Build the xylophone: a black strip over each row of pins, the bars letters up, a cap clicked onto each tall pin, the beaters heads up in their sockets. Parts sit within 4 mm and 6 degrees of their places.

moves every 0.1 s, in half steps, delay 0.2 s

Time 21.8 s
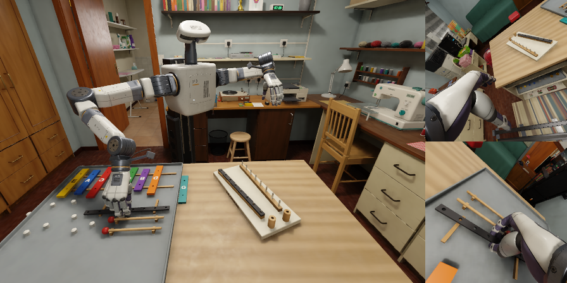C527 R427630369500600500505500400013t515532625i525559626m506560626r490540566l479539559e366554446 L577568500500600500475500597096t515512623i521394624m504394625r487393622l472396602e597542600

R501498498t501514497i499494498m499497498r500500497l500500497
R501482498t501514497i499493498m499495498l501500497
R502462501r500500497
R507438503500498500500r500500497l501501498
R515424505500492500500l500500498
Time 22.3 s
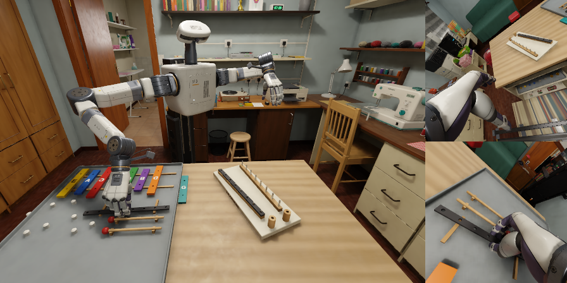C527 R427629369500600500505500400011t515533625i524559626m506560625r490540564l479539557e366554446 L577568500500600500475500597096t515512623i521394624m504394625r487393622l472396602e597542600

R541420511502482501500r500500497l500500498
R569426518502470501500r500500497l500500498
R592444522500460500500
R597464524500458500500r500501498l500501498
R598482527500456500500
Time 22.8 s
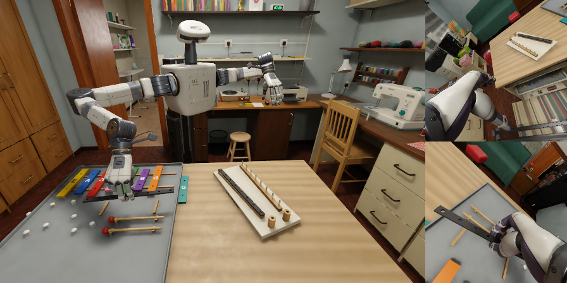C527 R435612371500600500516500401011t514533625i524559626m506560625r491540559l479540554e365554447 L577568500500600500475500597096t515512623i521394624m504394625r487393622l472396602e597542600

R596492526501458498500
R596498526501458498500r499501499l500501499
R596500526500458500500
R598500527500456500500
R596500526500456500500t502512496r500501499
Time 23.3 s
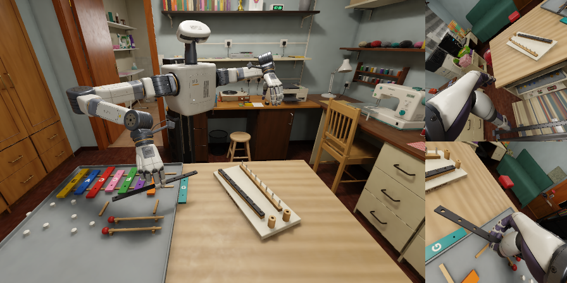C527 R458607378500600500550500413011t514533625i524559626m506560625r490541557l478541552e373550437 L577568500500600500475500597096t515512623i521394624m504394625r487393622l472396602e597542600

R596500526500458500500e558478457
R596500526501458498500e564476455
R596498526501458498500
R596500526500458500500
R598500527500456500500
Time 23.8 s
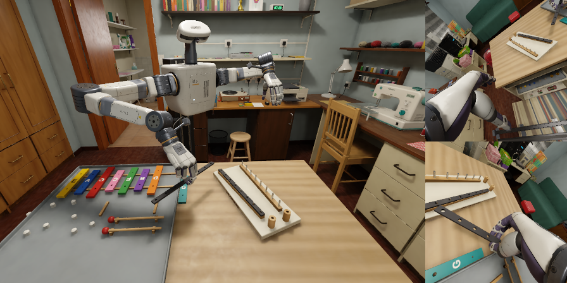C527 R484607385500600500580500440011t515533624i524559626m506560625r490542556l478542551e389544424 L577568500500600500475500597096t515512623i521394624m504394625r487393622l472396602e597542600

R596500526500458500500
R596500526501458498500e584486467
R598500527500458500500
R598498527500456500500
R598500527500456500500
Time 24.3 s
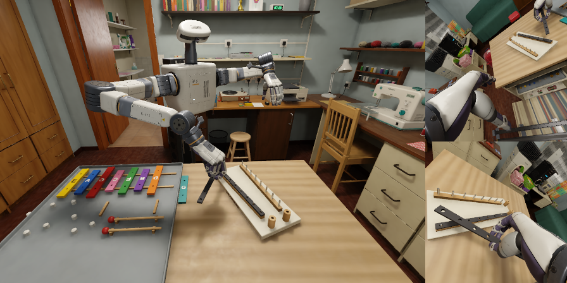C527 R508607391499600500596501472011t515533624i524559626m506560625r490542556l478542551e409541415 L577568500500600500475500597096t515512623i521394624m504394625r487393622l472396602e597542600

R596502526501458498500
R596504526500458500500
R594508525498458499500e603518494
R591514523498460499500 Le499496502
R579524520498466499500
